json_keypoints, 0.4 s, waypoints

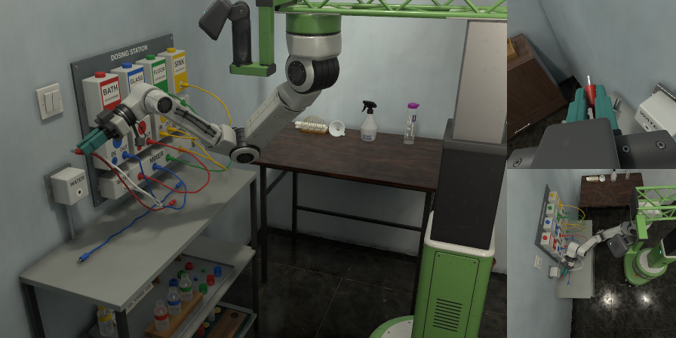R 866 299 349, 41 80 -44, 89 -45 0, 14. Base. Camera -60 1290 842, 37 -84 -40, -92 -39 -2
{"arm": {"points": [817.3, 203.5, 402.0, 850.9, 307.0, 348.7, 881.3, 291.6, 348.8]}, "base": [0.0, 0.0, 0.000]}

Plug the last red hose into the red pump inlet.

{"arm": {"points": [796.1, 186.3, 513.4, 861.6, 281.2, 478.7, 877.0, 268.5, 478.8]}}
